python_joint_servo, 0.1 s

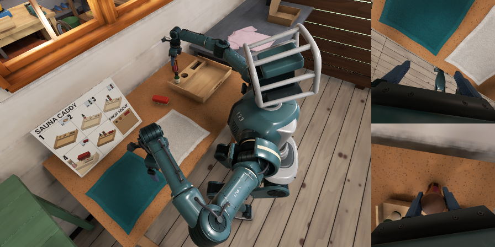R joints 97 46 -91 37 92 -87 -10, 606 -500 77, 17 1 -99, 3 -100 -1, 47. L joints 140 62 -119 110 116 -98 44, 384 302 182, 0 0 -100, 0 -100 0, 110. Torso joints 248. Base. Camera 161 598 883, 21 -58 -79, -96 -27 -5
right.servo_j([1.691, 0.798, -1.590, 0.645, 1.604, -1.510, -0.178])
right.gripper.move(0.047)
left.servo_j([2.446, 1.086, -2.078, 1.928, 2.024, -1.711, 0.772])
left.gripper.move(0.110)
torso.move(0.248)
base.move(0.000, 0.000, 0.000)

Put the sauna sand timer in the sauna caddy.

right.servo_j([1.705, 0.796, -1.588, 0.644, 1.599, -1.523, -0.177])
right.gripper.move(0.038)
left.servo_j([2.446, 1.087, -2.078, 1.928, 2.024, -1.711, 0.772])
